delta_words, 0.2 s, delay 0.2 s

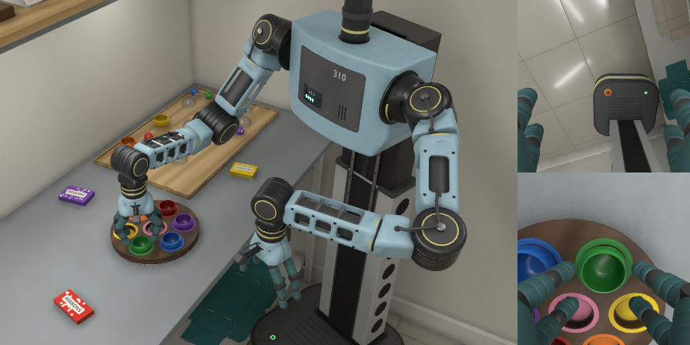R -280 993 1079, 0 100 -1, -98 0 -22, 47, tips 19 -32 131, 19 32 131, -19 32 131, -19 -32 131. L 39 916 856, 0 100 0, -64 0 77, 112, tips 19 66 131, 19 -66 131, -19 -66 131, -19 66 131. Base. Camera 1051, 1 59 80, 100 -2 0

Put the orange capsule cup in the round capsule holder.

R left 23 up 2 away 95 ccw 1 open 1t500500500i500501500m500500500r500500500 L right 0 tipaway 0
